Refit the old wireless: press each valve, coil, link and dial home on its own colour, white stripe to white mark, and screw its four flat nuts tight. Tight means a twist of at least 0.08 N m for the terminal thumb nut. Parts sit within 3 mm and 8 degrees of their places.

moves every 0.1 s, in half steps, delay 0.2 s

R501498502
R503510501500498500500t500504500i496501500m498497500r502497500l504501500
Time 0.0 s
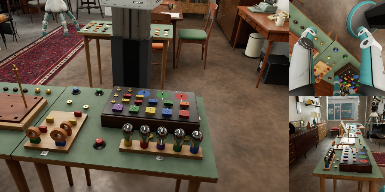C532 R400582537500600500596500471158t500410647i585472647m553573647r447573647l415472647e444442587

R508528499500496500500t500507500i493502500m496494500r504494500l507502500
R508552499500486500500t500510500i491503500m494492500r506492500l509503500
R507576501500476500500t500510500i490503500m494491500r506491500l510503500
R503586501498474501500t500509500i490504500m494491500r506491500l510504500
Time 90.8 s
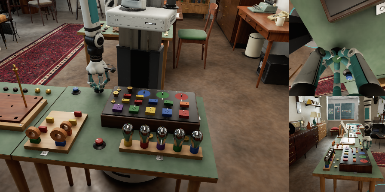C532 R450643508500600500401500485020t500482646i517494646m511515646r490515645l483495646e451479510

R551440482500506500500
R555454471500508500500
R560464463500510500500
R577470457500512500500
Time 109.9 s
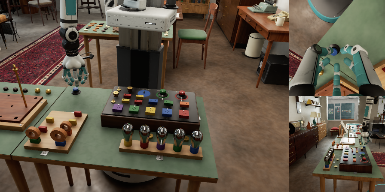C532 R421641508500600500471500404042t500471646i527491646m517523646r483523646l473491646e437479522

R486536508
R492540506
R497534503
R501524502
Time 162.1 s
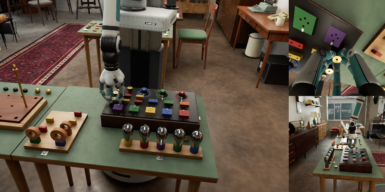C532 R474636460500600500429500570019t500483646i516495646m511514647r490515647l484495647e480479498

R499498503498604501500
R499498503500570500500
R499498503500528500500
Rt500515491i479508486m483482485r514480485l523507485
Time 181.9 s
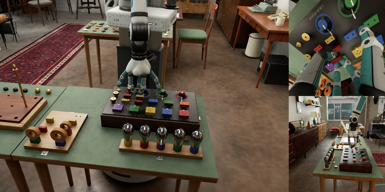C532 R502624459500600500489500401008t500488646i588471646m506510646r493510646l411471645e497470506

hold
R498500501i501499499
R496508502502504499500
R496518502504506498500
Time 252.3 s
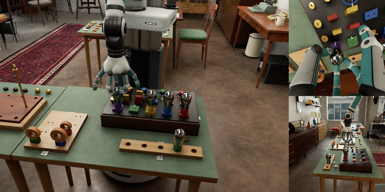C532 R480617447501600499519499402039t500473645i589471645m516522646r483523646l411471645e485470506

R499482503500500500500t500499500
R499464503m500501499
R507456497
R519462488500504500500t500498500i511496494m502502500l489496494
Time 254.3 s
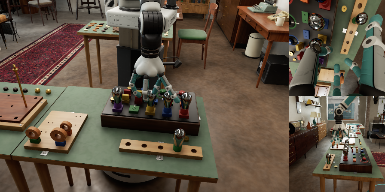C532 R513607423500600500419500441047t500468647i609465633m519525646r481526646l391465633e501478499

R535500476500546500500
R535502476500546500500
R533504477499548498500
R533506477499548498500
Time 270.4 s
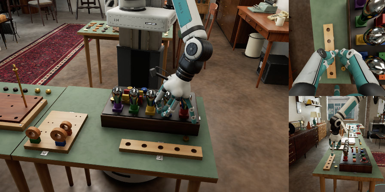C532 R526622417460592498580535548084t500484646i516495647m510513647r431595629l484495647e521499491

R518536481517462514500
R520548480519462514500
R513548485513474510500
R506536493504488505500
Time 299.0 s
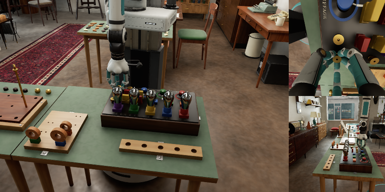C532 R478635487500600500407500464019t500483646i516494646m511514646r490515647l484495646e480472504

R499498503500606500500
R499498503500606500500
R499498503498606501500
R499498503498606501500
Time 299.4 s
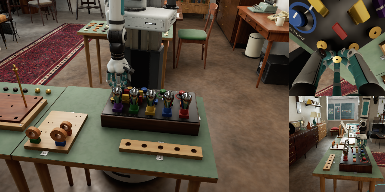C532 R478635487500600501409500541019t500483646i516494646m511514646r490515647l484494646e480472504

R499498503500606500500
R499498503500606500500
R499498503500604500500
R499498503500574500500
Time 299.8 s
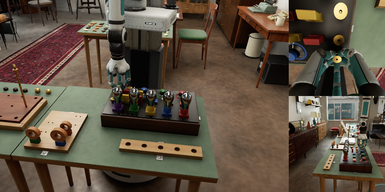C532 R478635487500600500465500594019t500483646i516494646m511514646r490514647l484494646e480472504

R499498503500532500500
hold
hold
R499498503500498500500t500511494i485506491m490488491r510486490l516505491
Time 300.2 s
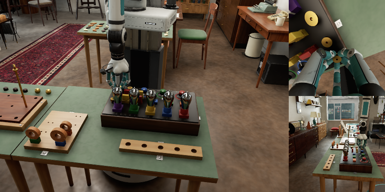C532 R478635487500600500498500600019t500483646i516494646m511514646r490514647l484494646e480472504

R499498503500496500500t500503499i496501498m497497498r502496498l504501498
R499498503500496500500t500499500i501500500m500501500r500501500l499500500
R499498503500492500500
R499498503500478500500m501500500r500501500
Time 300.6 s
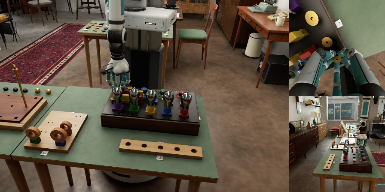C532 R478635487500600500496500600021t500482647i518494647m511515646r489515647l483494647e480472504

R499498503500462500500t500499499i500500499m501500499r500500499l500500499
R499498503500434500500t500497499i503499499m502502499r498503499l497499499
R499498503500408500500t500494499i506498499m504505499r496505499l494498499
R499498503499396498500m503505501r497504500l494499500
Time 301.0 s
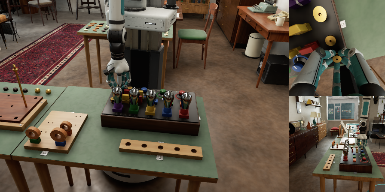C532 R478635487500600500467500594024t500480647i519494646m512516646r489516647l481493647e480472504

R498500501499394498500t500497500i503499500m502503501l496499500
R498500501500390500500i501500501m500500501
R499498503500392500500
R499498503500394500500
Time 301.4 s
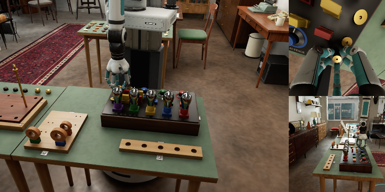C532 R478635487500600500410500543034t500475646i524492646m515520647r486520647l476492646e480472504

R499498503499394498500
R499498503499394498500
R498498501500390500500
R498500501500392500500
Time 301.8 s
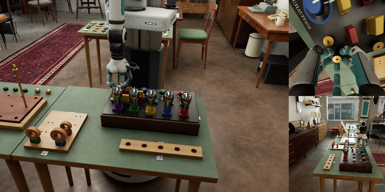C532 R478635487500600500406500467033t500475646i524493647m515520647r486520647l476492646e480472504

R499500503500394500500
R499498503500394500500
R499498503499394498500
R499498503499394498500
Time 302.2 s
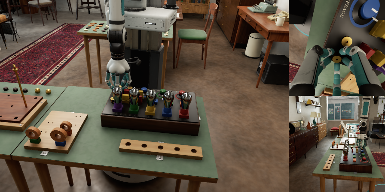C532 R478635487500600500459500409033t500475646i524493647m515520647r486520647l476492646e480472504

R499498503500390500500
R498498501500390500500
R498498501500392500500
R499500503500394500500
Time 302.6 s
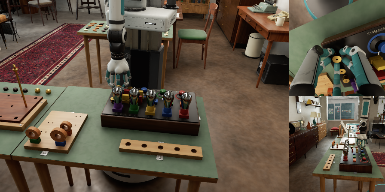C532 R478635487500600500536500407033t500475646i524493647m515520647r486520647l476492646e480472504

R499500503500394500500
R499498503500394500500
R499498503499394498500
R499498503499394498500
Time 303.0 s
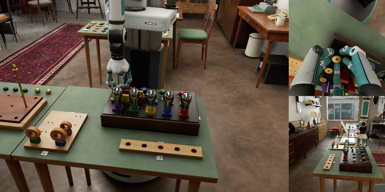C532 R478635487500600500592500461033t500475646i524493647m515520647r486520647l476492646e480472504

R499498503500390500500
R499498503500394500500
R499498503500430500500
R498500501500472500500
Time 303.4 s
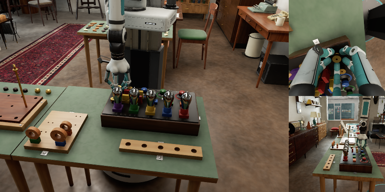C532 R478635487500600500593500537033t500475646i524493647m515520647r486520647l476492646e480472504

hold
R499498503
Ri499500500m499499500r500499500
R499498503499504498500t500504501i495501500m497496500r502496500l503501501
R498498501499508498500t500507501i492502500m495494500r505493500l507502501
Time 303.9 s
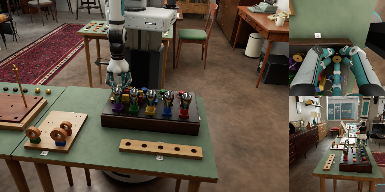C532 R478635487500600501587500549033t500475646i524493647m515520647r486520647l476492646e480472504

R498498501498522501500t500510500i489503500m497496500r506491500l510503500
R499498503498542501500t500506500i494502500m496495500r503495500l506502500
R499500503500566500500t500501499i499501499m499499499r501499499l506502499
R499500503500590500500t500507497i491504495m494493496r506492495l508503496
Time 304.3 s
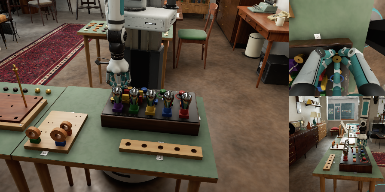C532 R478635487500600500593500537022t500481648i518494648m512516647r489515648l482494647e480472504

R499500503500600500500t500513493i482506489m489486490r511485489l517506490
R499500503500602500500t500519489i474509483m484479484r515478484l524508484
R499500503500604500500r515479484l523508484
R499498503500604500500r515479484l523507484
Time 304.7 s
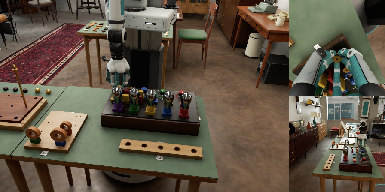C532 R478635487500600500596500472020t500483647i517494647m511515647r490515647l483495647e480472504

R499498503500604500500m486479484
R499498503500604500500
R499498503500604500500
R499498503500602500500
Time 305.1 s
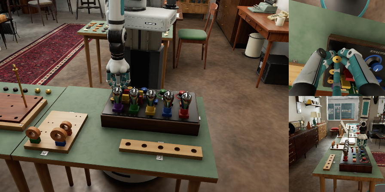C532 R477635487500600500549500413019t500483647i516494647m510515647r490514647l484495647e480472504

R499498503500602500500
R499498503500604500500
R499498503500604500500
R498498501500604500500
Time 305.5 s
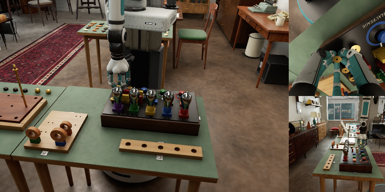C532 R478635487500600500474500403019t500483647i516494647m510515647r490514647l484495646e480472504

R498498501500604500500
R499498503500602500500
R499498503500602500500
R498498501500604500500
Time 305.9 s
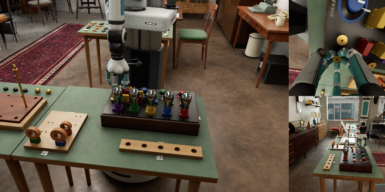C532 R478635487500600500414500449019t500483647i516494647m510514647r490514647l484495646e480472504

R498498501500604500500
R499498503500604500500
R499498503500604500500
R499498503500602500500
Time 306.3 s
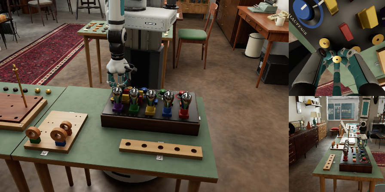C532 R478635487500600500403500524019t500483647i516494647m510514647r490514647l484495647e480472504

R499498503500602500500
R499498503500604500500
R499498503500604500500i476510483m486479484l522507485
R499498503500576500500
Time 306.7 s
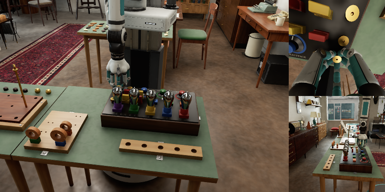C532 R478636487500600500447500585019t500483647i516494647m510514647r490514647l484495646e480472504

R499498503500534500500
hold
hold
R499498503500498500500t500512493i483507489m490484489r511485489l516505490
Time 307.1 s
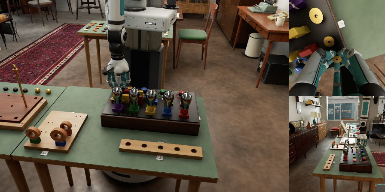C532 R478636487500600500489500599019t500483647i516494647m510514647r490514647l484495647e480472504

R499498503500496500500t500504498i495502497m497495497r503495497l505501497
R499498503500496500500t500499500i501500500m501500500r500501500l499500500
R499498503500492500500m500501500r500501500
R499498503500480500500m500501500r500501500
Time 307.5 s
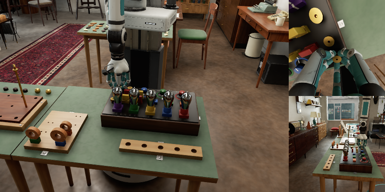C532 R478635487500600500487500599020t500482647i517494647m511515647r489514647l483494647e480472504

R499500503500462500500t500500499i500500499m500501500l500500499
R499500503500434500500t500497499i503499499m502502499r498503499l497500499
R499498503500410500500t500494499i506498499m504504499r496505499l494499499
R499498503500398500500t500494500l493499500
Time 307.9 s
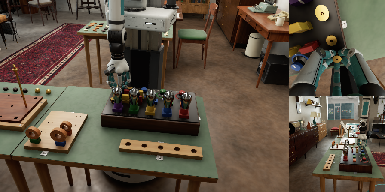C532 R478636487500600500466500594023t500481647i519494647m511517647r488516647l482493647e480472504

R498498501499396498500t500497500i503499500m502502500r498503500l496499500
R498498501499396498500
R498498501500392500500l501500500
R499500503500394500500
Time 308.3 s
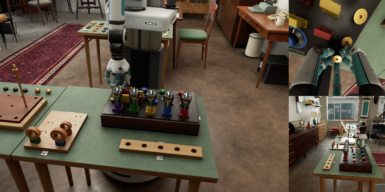C532 R478635487500600500412500547034t500475646i524492646m514520646r485520646l476492646e480472504

R499500503499396498500
R499498503499396498500
R499498503500394500500
R499498503500396500500
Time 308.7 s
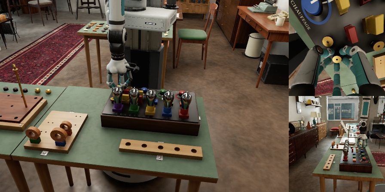C532 R478636487500600500404500470034t500475646i524492646m514520646r485520646l477493646e480472504

R499498503500396500500
R498498501500396500500
R498498501499396498500
R499498503499396498500
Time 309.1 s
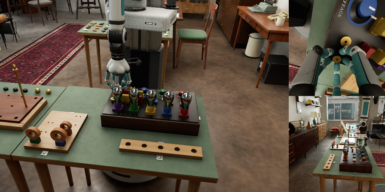C532 R478635487500600500454500411034t500475646i524492646m514520646r485520646l477493646e480472504

R499498503500392500500
R499498503500394500500
R498500501500396500500
R498500501500396500500
